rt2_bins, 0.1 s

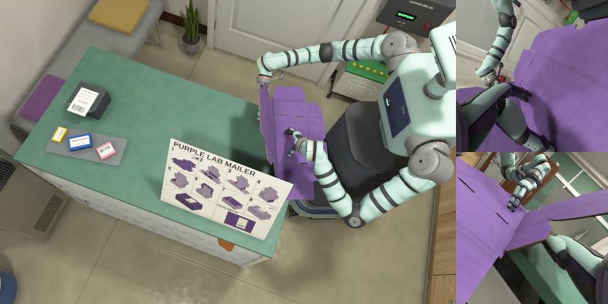R 532 -137 867, 5 33 -94, 16 93 34, 25, tips 50 86 63, 22 119 84, 3 129 86. L 427 39 891, 30 -2 -95, -1 100 -3, 81, tips 12 11 102, 19 -91 104, 3 -89 105. Base. Camera 783 575 2101, -8 -38 -92, -100 1 8

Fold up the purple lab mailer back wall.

0 125 119 126 128 128 128 178 127 128 127 128 128 128 128 128 128 128 127 128 128 131 128 24 124 127 128 128 129 128 128 128 128 128 128 128
